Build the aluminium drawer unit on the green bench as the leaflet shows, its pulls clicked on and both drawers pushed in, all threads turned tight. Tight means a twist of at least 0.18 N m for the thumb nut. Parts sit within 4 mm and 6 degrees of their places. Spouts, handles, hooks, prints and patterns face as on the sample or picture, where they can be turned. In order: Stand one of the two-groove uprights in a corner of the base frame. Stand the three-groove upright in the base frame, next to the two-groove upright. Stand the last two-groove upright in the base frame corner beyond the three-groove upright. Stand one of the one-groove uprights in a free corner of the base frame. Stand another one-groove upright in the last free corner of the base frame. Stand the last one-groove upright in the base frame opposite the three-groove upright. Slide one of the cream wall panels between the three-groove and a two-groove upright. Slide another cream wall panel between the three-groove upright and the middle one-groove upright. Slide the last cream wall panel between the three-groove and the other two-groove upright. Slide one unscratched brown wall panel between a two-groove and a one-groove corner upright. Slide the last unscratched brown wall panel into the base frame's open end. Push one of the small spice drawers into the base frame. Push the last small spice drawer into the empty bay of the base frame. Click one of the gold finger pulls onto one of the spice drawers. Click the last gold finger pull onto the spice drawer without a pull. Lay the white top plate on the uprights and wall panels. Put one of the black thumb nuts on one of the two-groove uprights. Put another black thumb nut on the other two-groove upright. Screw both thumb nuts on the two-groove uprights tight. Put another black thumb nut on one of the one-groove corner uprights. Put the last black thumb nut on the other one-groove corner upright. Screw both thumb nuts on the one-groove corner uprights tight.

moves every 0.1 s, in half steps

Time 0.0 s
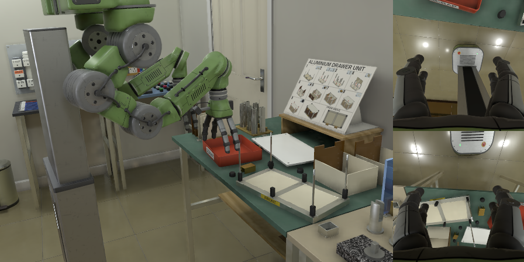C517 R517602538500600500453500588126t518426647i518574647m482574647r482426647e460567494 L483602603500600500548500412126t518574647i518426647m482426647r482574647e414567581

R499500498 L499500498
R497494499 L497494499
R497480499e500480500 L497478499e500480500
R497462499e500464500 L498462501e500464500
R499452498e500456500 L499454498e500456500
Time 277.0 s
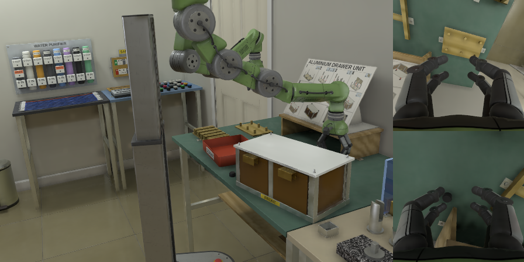C517 R632642593500600500425500566050t519467647i518533646m482532647r482467646e559560572 L572595720500600500441500581040t518528647i518472647m482472647r482528647e517558672

hold
hold
R498498497
hold
R499498498
hold
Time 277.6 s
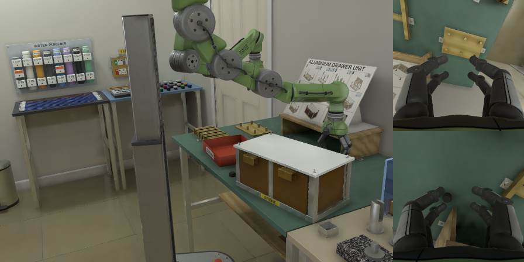C517 R632642593500600500425500566050t519467647i518533646m482532647r482467646e559560572 L572595720500600500441500581040t518528647i518472647m482472647r482528647e517558672

hold
R497498499
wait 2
R496506498
R494514499
R493522497
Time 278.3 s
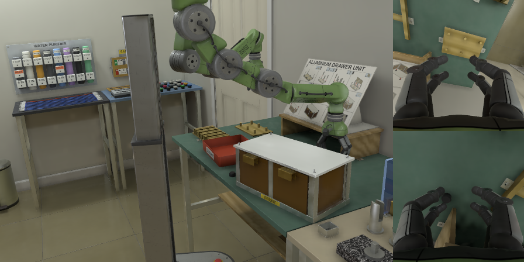C517 R631643593500600500425500566050t519467647i518533646m482532647r482467646e559560572 L572595720500600500441500581040t518528647i518472647m482472647r482528647e517558672

R494522499
R492518496
R493510493
R484504484
R477504477
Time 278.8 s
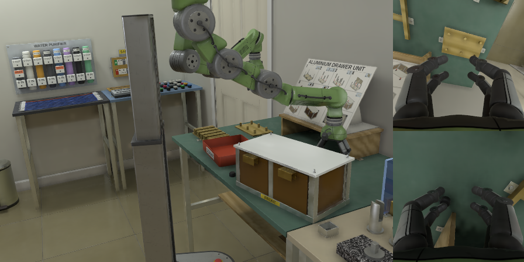C517 R630647592501600500425500566050t519467647i518533646m482532647r482468646e558562571 L572595720500600500441500581040t518528647i518472647m482472647r482528647e517558672

R475502474r500499501
R477500477
R484492484
R492482491
R498476497
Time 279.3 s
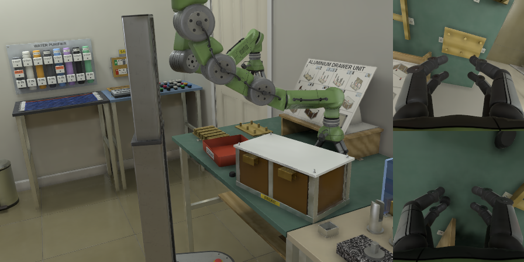C517 R626645588500600500425500566050t519467647i518533646m482532647r482466647e553566568 L572595720500600500441500581040t518528647i518472647m482472647r482528647e517558672

R499476498
R496486498
hold
hold
R499498498
hold
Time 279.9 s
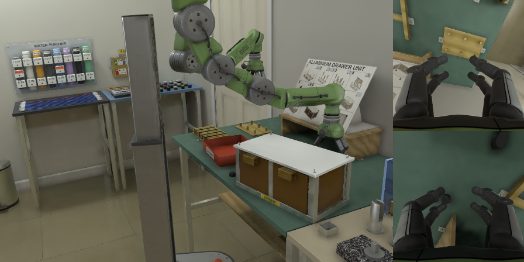C517 R626642588500600500425500566050t519467647i518533646m482532647r482466647e552566568 L572595720500600500441500581040t518528647i518472647m482472647r482528647e517558672

hold
R497498499
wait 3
R499486498500492500500
R501468497500480500500
R501440497500464500500
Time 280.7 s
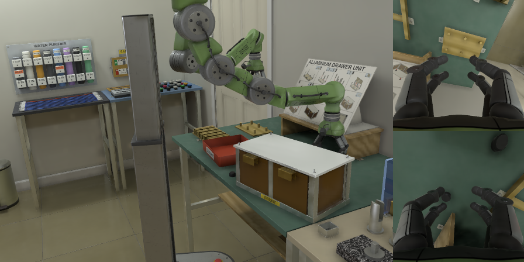C517 R627639588500600500421500561050t519467647i518533646m482532647r482466647e552565568 L572595720500600500441500581040t518528647i518472647m482472647r482528647e517558672

R501420497500448500500
R502410496500430500500
R503414493500418500500t500503500i500497500m500497500r500503500
R503432493498412501500t500505500i500495500m500495500r500505500
R506454494498408501500t500505500m500495500r500505500
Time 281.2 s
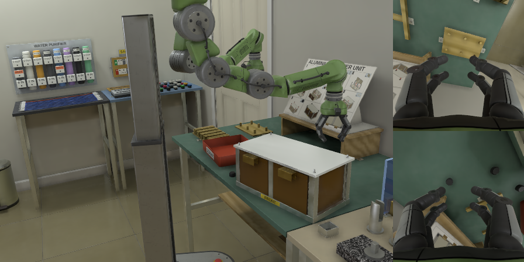C517 R628619587501600500400501504045t519469647i518531646m482530647r482469647e552559568 L572595720500600500441500581040t518528647i518472647m482472647r482528647e517558672

R504474495498408501500t500505500i500495500m500495500r500506500
R506484494500408500500t500502500i500499500m500498500r500502500
R504490495500406500500t500509498i500487497m500487497r500513497
R504492495500406500500t500502500i500498500m500498500r500502500e509474499 Le503502501
R504496495500408500500t500506498i500492498m500492498r500509498
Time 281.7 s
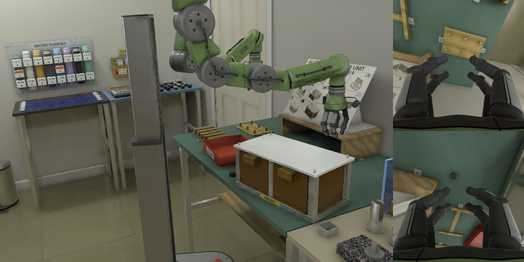C517 R629615586500600500430500429027t519478646i518521645m482520645r482479646e554554568 L572595720500600500441500581040t518528647i518472647m482472647r482528647e517559672

R506500494500408500500t500497501i500504501m500504501r500496501
R504512495500408500500i500503501m500504501
R504518495500408500500
R503534493500416500500t500499500
R503548493500428500500
